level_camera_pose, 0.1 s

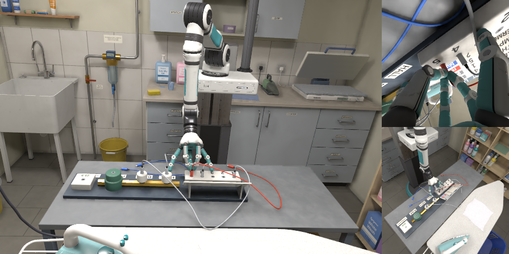R 38 627 1001, 7 72 -69, 7 -69 -72, 2, tips 0 -6 143, 90 -29 145, 8 6 146, -8 7 146, -89 -29 145. Base. Camera 706, 2 40 92, 100 -6 0
R510657500507572431507431428002t500500500i500500500m500500500r500500500l500500500 B500500500

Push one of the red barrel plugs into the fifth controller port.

R509658500507572431507431428000t500501499m494497497r505497497l499500500
